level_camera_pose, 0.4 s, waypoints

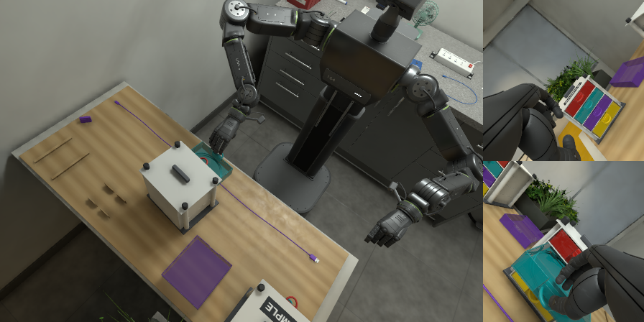R 47 847 542, -23 93 -28, -45 -36 -81, 16, tips 12 24 104, 17 53 105, 3 53 105, -10 53 102, -24 56 92. L 461 753 220, -34 86 -38, 75 49 44, 15, tips 14 -19 90, 14 -59 92, 6 -36 62, -8 -34 55, -18 -32 50. Base. Camera 1010, 12 85 51, 99 -14 0
R512712386477593472455464419016t500500500i500500500m500500500r500500500l500500500 L615688305466586462575549544015t500500500i500500500m500500500r500500500l500500500 B500500500

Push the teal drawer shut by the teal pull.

R520713395466587464442451435016 L615688305466586462575549544016i500499500
